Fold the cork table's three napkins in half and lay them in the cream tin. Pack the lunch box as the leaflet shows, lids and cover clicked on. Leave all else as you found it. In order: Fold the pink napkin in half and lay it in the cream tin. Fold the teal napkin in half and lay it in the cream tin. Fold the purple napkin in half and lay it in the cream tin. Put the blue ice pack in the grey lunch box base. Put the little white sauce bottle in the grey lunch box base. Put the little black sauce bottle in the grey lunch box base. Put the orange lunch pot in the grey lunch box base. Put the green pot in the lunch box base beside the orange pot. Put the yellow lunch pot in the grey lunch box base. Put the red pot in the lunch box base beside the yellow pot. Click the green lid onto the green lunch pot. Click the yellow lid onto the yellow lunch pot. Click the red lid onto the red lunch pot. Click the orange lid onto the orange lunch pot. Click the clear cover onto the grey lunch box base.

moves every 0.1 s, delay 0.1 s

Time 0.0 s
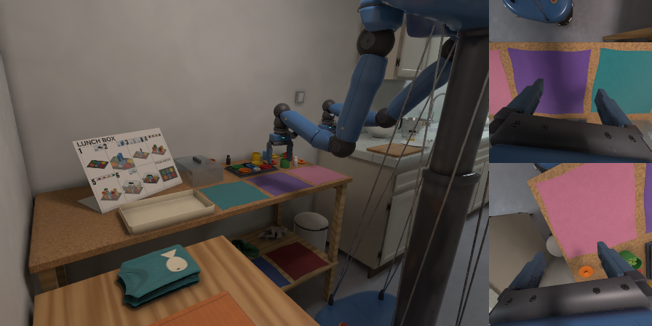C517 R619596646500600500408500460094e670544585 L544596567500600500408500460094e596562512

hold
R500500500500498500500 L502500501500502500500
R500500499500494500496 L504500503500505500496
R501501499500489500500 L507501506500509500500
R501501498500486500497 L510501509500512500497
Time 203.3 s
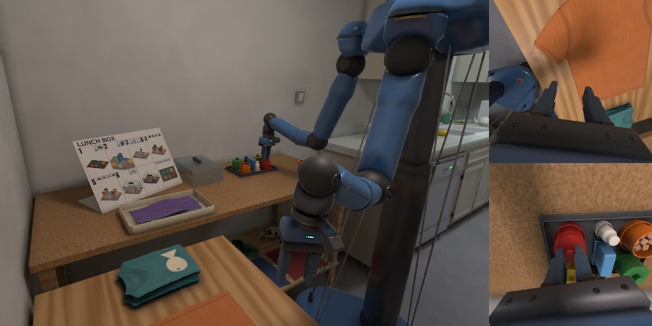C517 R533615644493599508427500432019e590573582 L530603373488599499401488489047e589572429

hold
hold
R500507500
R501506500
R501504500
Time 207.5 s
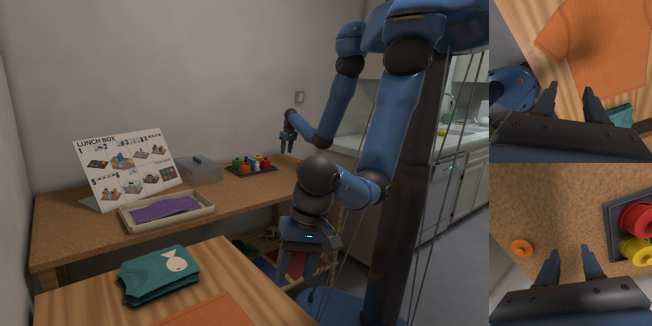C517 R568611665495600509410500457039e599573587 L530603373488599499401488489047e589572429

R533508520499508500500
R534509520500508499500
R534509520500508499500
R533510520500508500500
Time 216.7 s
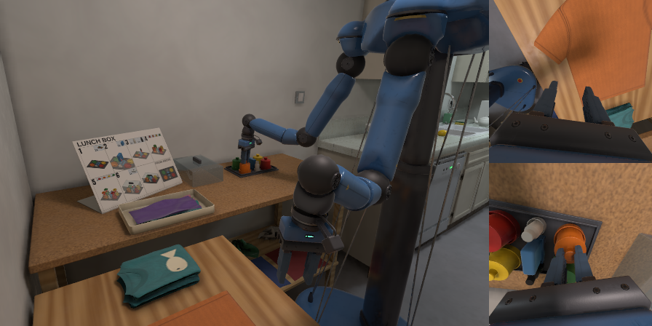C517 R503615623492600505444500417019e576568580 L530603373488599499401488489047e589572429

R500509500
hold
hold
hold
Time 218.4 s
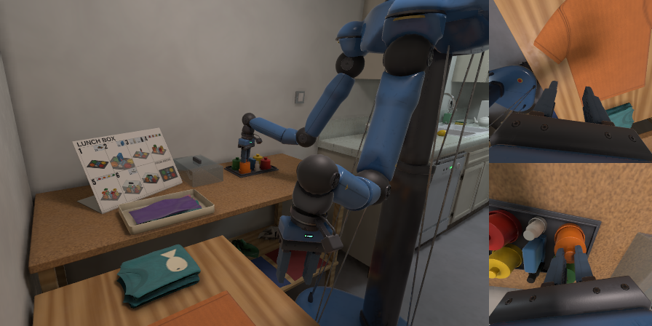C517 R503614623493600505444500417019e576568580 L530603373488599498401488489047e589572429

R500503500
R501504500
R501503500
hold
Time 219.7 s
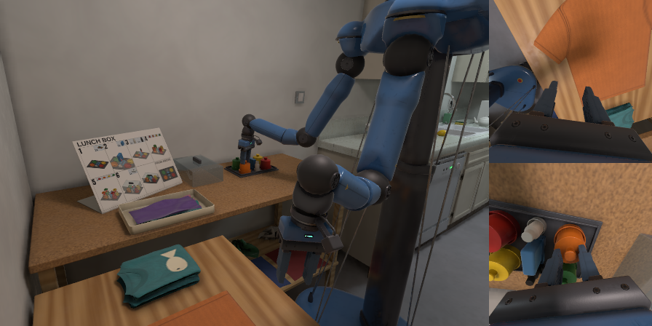C517 R503616623493600505444500417038e576568580 L530603373488599498401488489047e589572429

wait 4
R500497500 L500498500
R500491500e500491500 L500491500e500491500
R500483500e500482500 L500482500e500482500
R501477500e500478500 L500477500e500478500
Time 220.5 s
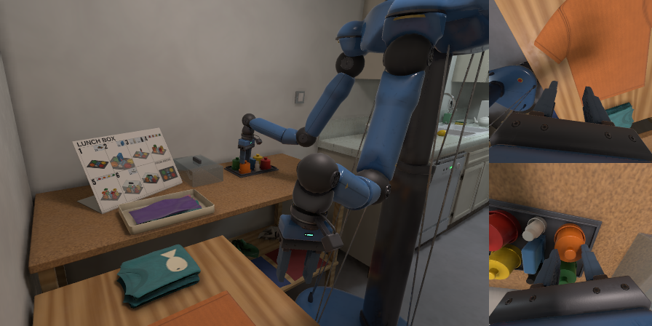C517 R503614623493600505444500417040e576567580 L530601373488599499401488489047e589570428

R501476499e500479500 L501476500e499479499
R501477500e500480500 L501477500e500479499
R500483500e500480500 L500483500e501480501
R500491500e501485500 L500491500e501486501
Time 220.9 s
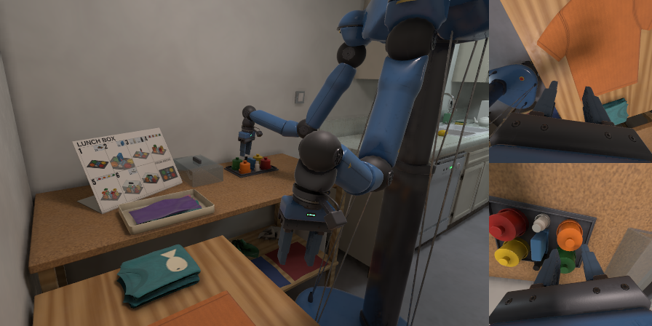C517 R504603623493600505444500417040e576558580 L530591373488599498401488489047e589561428

hold
R500500500
hold
hold
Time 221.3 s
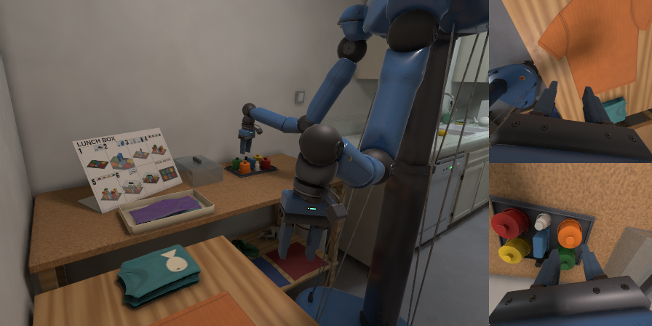C517 R504601623493600505444500417040e576554580 L530589373488599499401488489047e589557429

hold
B502502500
B506505500
B511508500
B516511500
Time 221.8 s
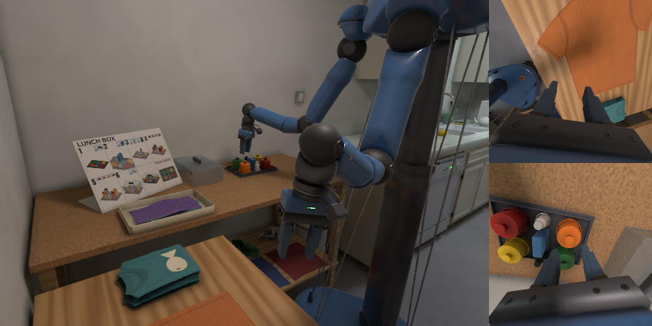C517 R503601622492600505444500417040e575554579 L529588372488599498401487489047e588557428

B521515500
B525518500
B528520499
B530522499
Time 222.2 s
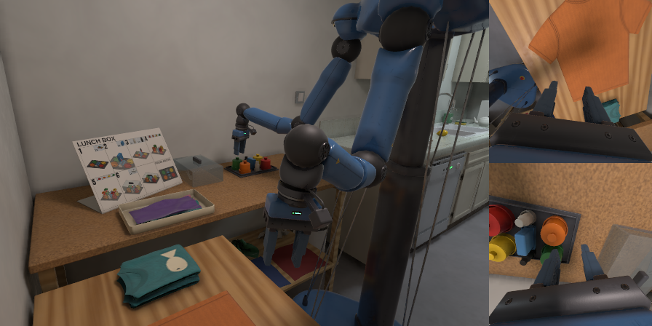C517 R494601616492600505444500417040e566554573 L520588366488599498401488489047e579557421

B532524500
B534524500
B535525500
B535525500
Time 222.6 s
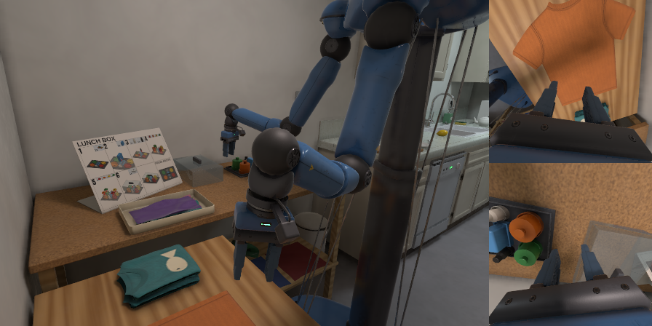C517 R480601605493600505444500417040e552554562 L506588356488599498401488489047e565557411

B534524499
B533523499
B530522500
B527520500
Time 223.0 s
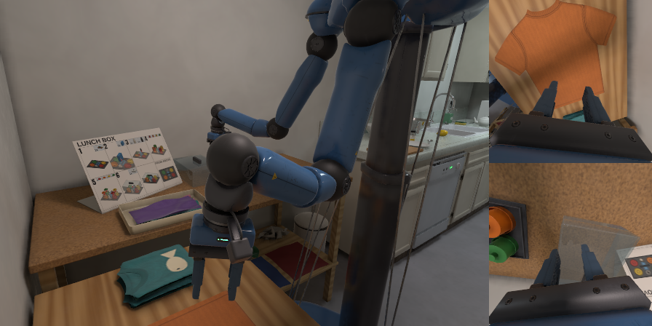C517 R464601594493600505444500417040e537554551 L490589345488599499401488489047e549557400

B523517500
B519513500
B515510500
B510507500
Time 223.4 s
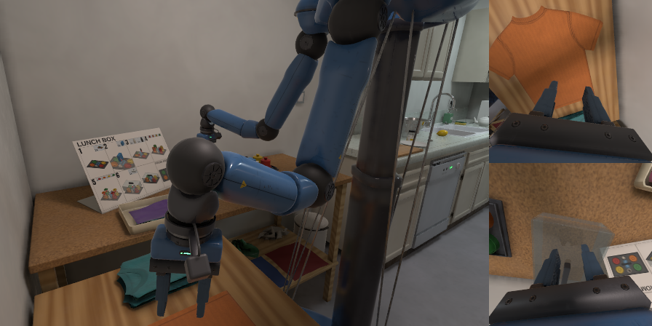C517 R453601586493600505444500417040e526554543 L479589336488599499401488489047e538557392

B505504500
hold
hold
hold
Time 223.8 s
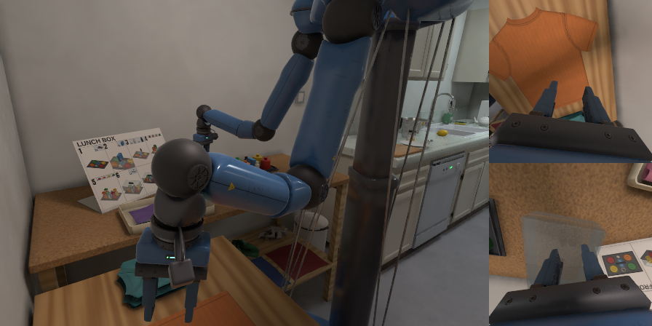C517 R451601585493600505444500417040e523554541 L476589335488599499401488489047e536557390

hold
hold
R499500500
R498499504500502500500
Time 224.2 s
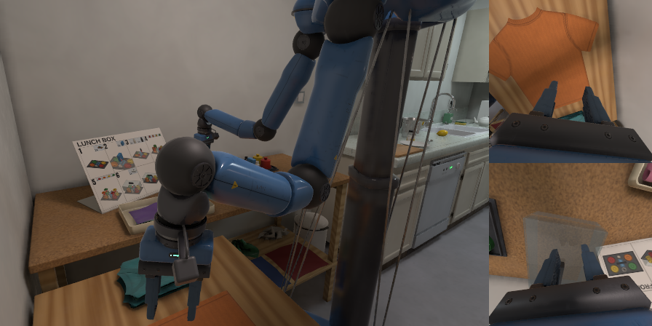C517 R451601585493600505444500417040e523554542 L477588335488599498401488489047e536557390

R497499509499505499500
R495499514499508498500
R492499517499509498500
R491499519498510499500
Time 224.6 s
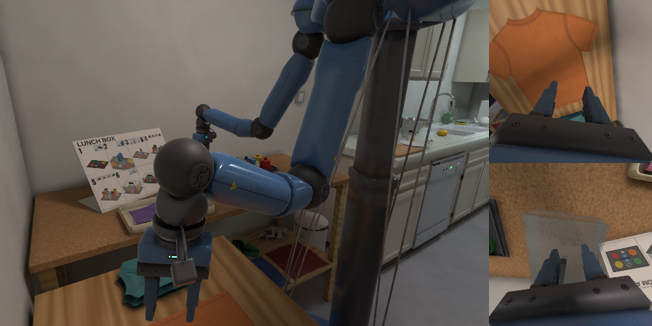C517 R449601588495600505438500422040e520552544 L477588335488599499401488489047e536557390

R491499519498510499500
R490500519499510498500
R489500520499510498500
R488501521498510499500
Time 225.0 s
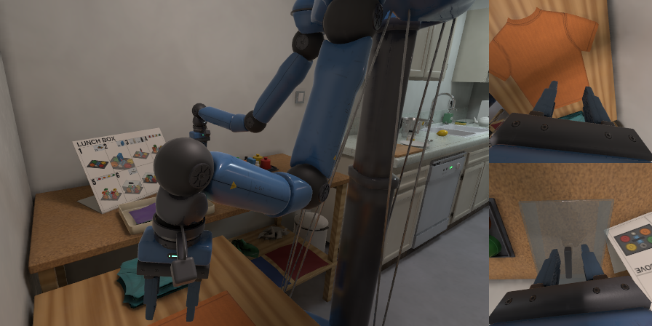C517 R445601597498600503427500432040e513546551 L477588335488599499401488489047e536557390

R489503519498509499500
R492506514499506499500
R496507508500503500500
R498505504500501500500
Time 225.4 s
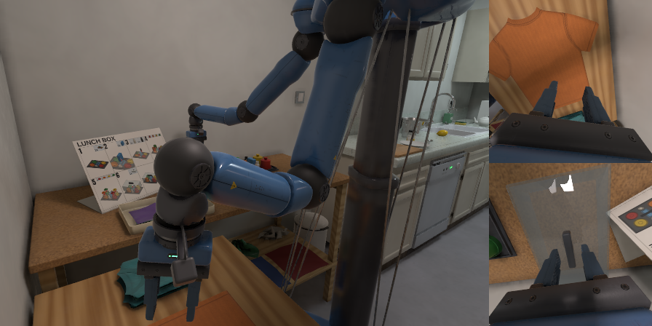C517 R440603605500600500419500442040e505537558 L477588335488599499401488489047e536557390

hold
hold
hold
hold
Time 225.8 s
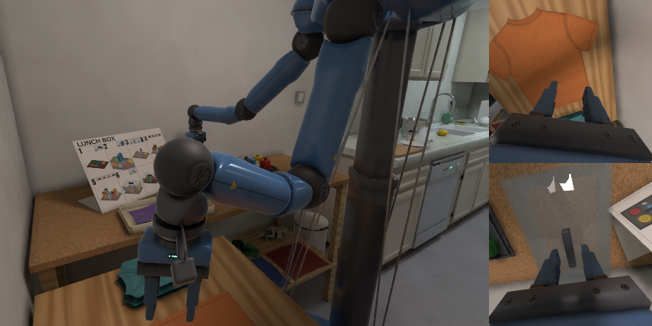C517 R440604606500600500418500443040e504535560 L477588335488599499401488489047e536557390

hold
R501500500
hold
hold
hold
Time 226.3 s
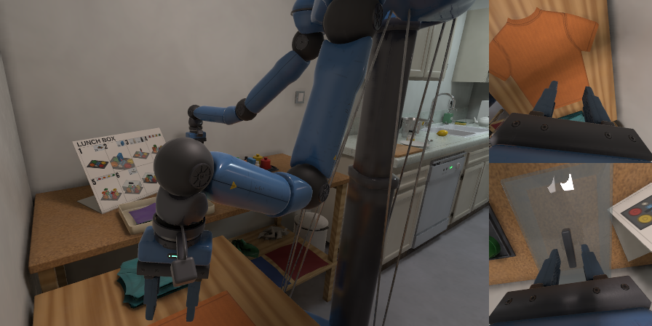C517 R440604606500600500418500443040e504535559 L477588335488599499401488489047e536557390

R501502500500501500497
R501505501500501500495
R500507501
R500508500
R500508500500500500497
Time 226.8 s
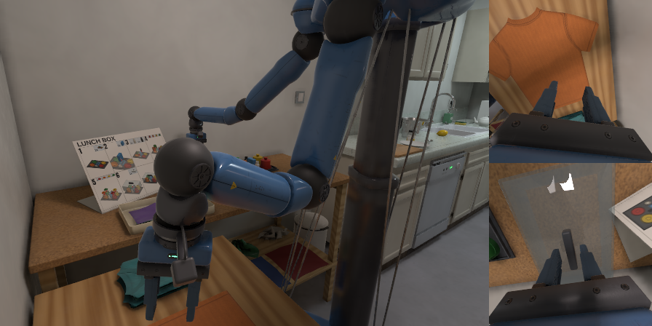C517 R440606606500600500418500443035e504535560 L477588335488599499401488489047e536557390

R501508500500500500495
R501506500
R501505500
hold
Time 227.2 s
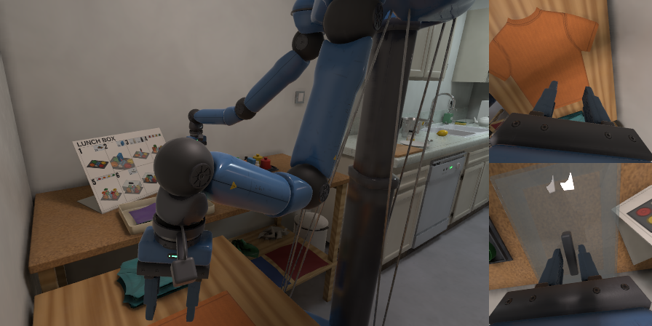C517 R440610606501600500417501443030e504534560 L477588335488599499401488489047e536557390

R500500500
hold
hold
R500500500500500500470
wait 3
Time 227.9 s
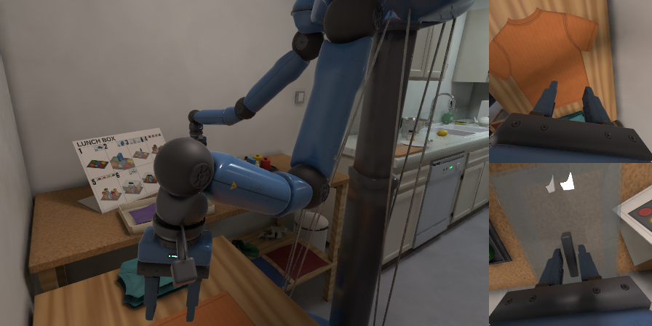C517 R440610606500600500418500443030e503534560 L477588335488599499401488489047e536557390

hold
hold
hold
hold
R500493500
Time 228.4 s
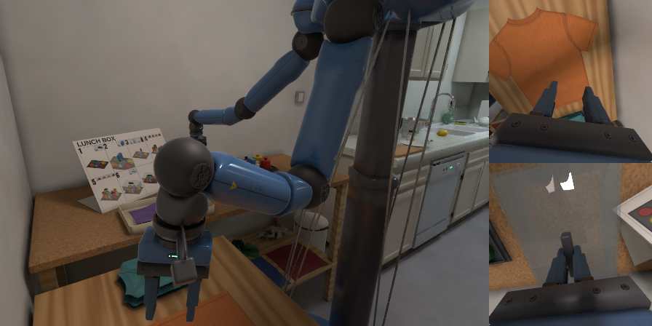C517 R440610606500600500418500443016e503534560 L477588335488599499401488489047e536557390

R501485500
R502476500500502500500
R505471500500505500500
R511471500500507500500
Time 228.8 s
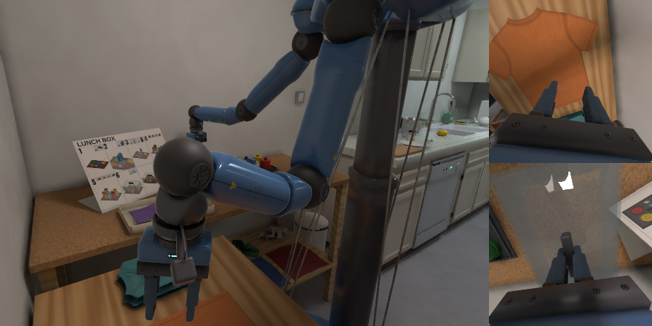C517 R441603606500600500416500445016e505536559 L477588335488599498401488489047e536557390

R515475501500508500500
R515481502500509500500
R513487503500509500500
R513491503500510499500
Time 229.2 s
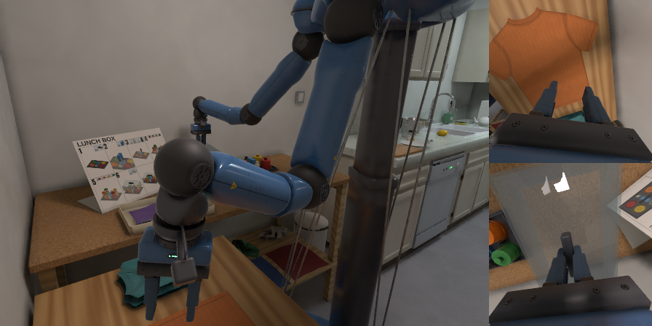C517 R447593607500600500410500457016e509540558 L477588335488599499401488489047e536557390

R512492503500510500500
R512493503500510500500
R513493503500510500500
R513493504500510500500
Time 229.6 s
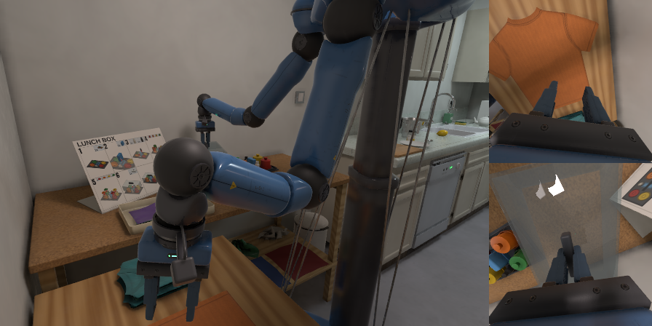C517 R452590608501600500404501471016e513542558 L477588335488599498401488489047e536557390

R514495504500510500500
R514496504500510500500
R514496504500511500500
R513497505500511500500
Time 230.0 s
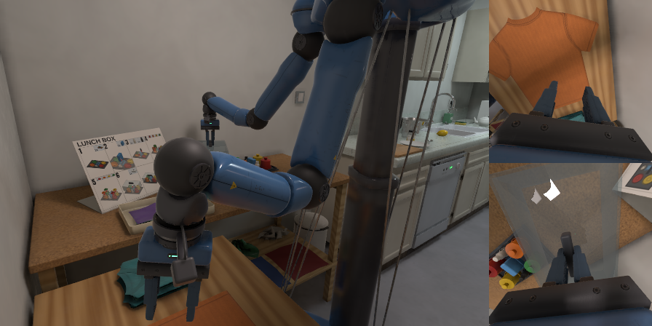C517 R458588610500600500401500487016e516545558 L477588335488599499401488489047e536557390

R514498505500510500500
R514498506500510500500
R514498506500510500500
R515498507500510500500
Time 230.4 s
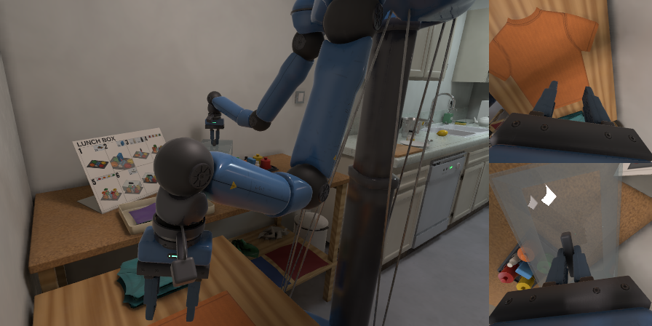C517 R464587613500600500400500504016e520546558 L477588335488599499401488489047e536557390

R515498507500510499500
R515498507500510499500
R515499507500510500500
R516499507500510500500
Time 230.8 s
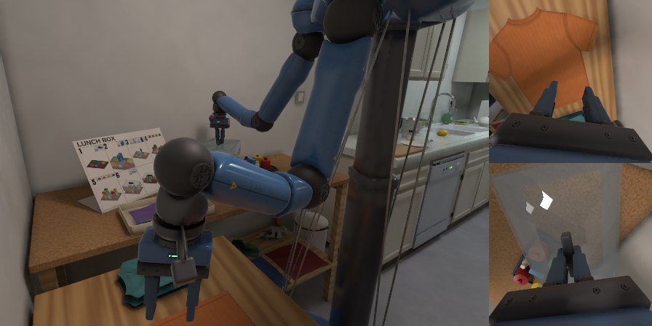C517 R471587616501600500402501519016e523547559 L477588335488599499401488489047e536557390

R516498508500510500500
R516498509500510500500
R517499509500511500500
R517499509500511500500
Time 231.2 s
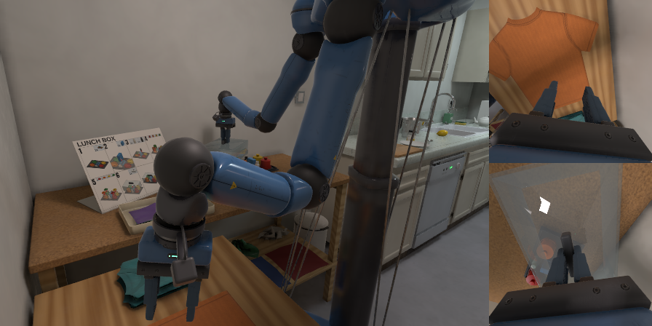C517 R478587620501600500406501535016e526548560 L477588335488599499401488489047e536557390

R517499509500510500500
R517499509500510500500
R518499509500510500500
R518499509500510500500
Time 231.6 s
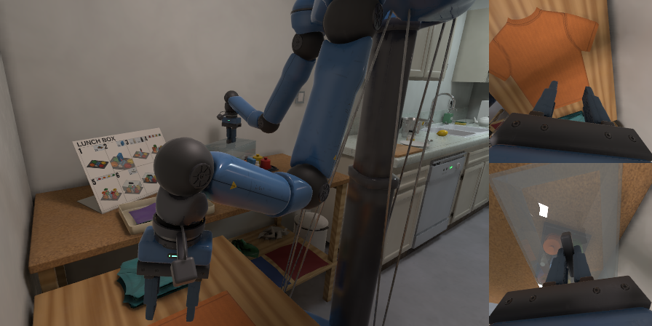C517 R486587624500600499413501550016e529549561 L477588335488599499401488489047e536557390

R519499510500510500500
R520498511500510500500
R521499512500510500500
R521499513501510500500
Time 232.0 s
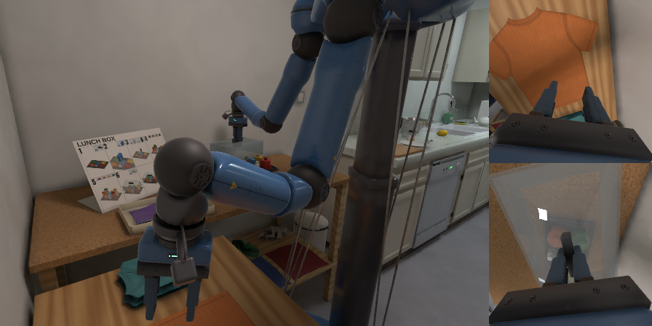C517 R494586629500600499422501563016e533549562 L477588335488599499401488489047e536557390

R521499513501510500500
R522499513500511500500
R522500513500511500500
R523501514500510500500
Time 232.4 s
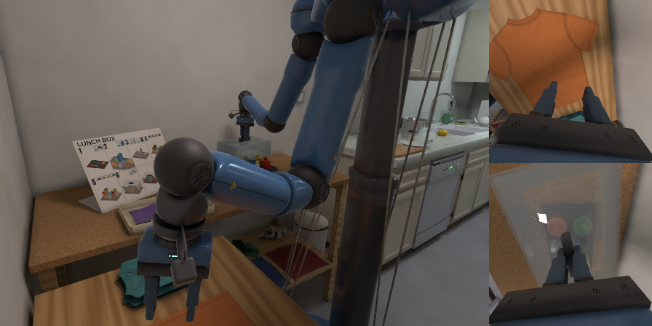C517 R504586635500600500434500575016e536549565 L477588335488599499401488489047e536557390

R523503514500508499500
R518510511500506499500
R512519507500505500500
R506525503
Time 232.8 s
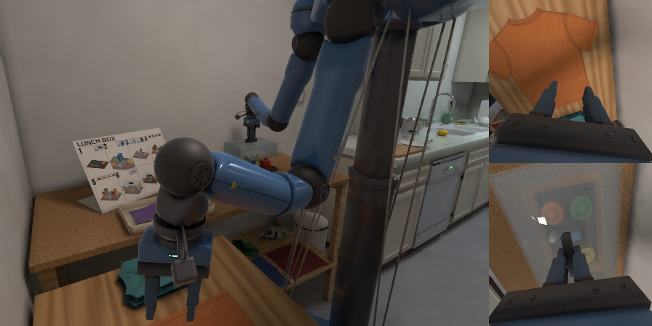C517 R512590640501600499443501582016e540548568 L477588335488599499401488489047e536557390

R502526501
R500521500
R500514500
R500506499
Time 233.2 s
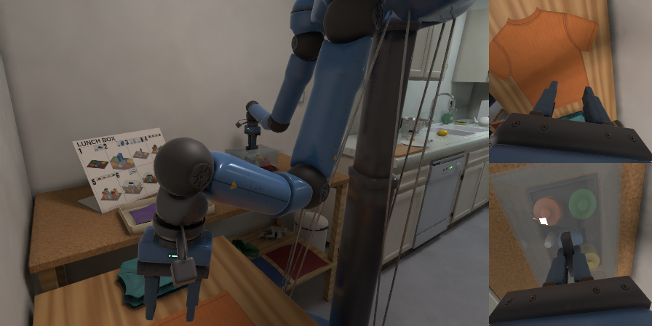C517 R513601641500600499444501583016e541549567 L477588335488599499401488489047e536557390

R500501499
hold
hold
R500500500
R500501500
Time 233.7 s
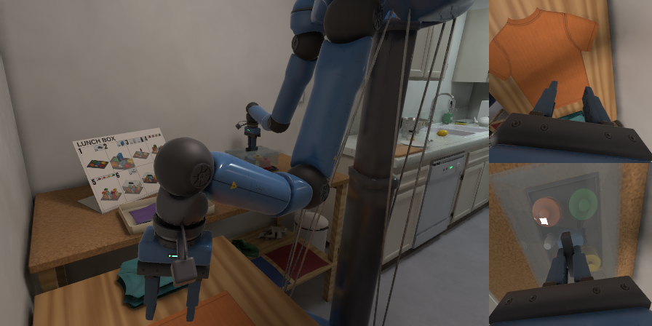C517 R513602641500600499444501583016e541549566 L477588335488599499401488489047e536557390

R501503500
R501504500
R501505500
R500505500
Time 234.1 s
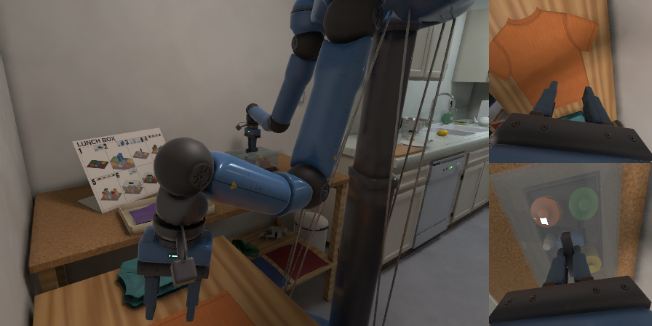C517 R513604641500600499444501583016e541549566 L477588335488599498401488489047e536557390

R500505499
R500504499
R500503500
R500502500
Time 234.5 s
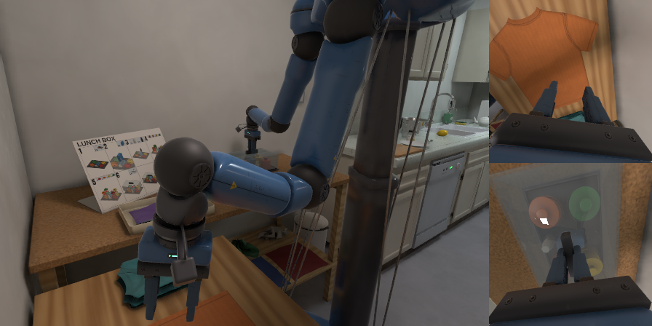C517 R513606641500600499444501583016e541550566 L477588335488599498401488489047e536557390

hold
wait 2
R500500500
R500501500
R500502500
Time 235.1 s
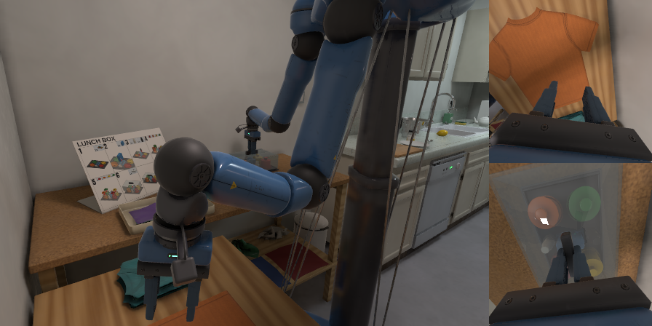C517 R513607641500600499444501583016e541550566 L477588335488599498401488489047e536557390

R501503500
R500502500
R500502499
hold
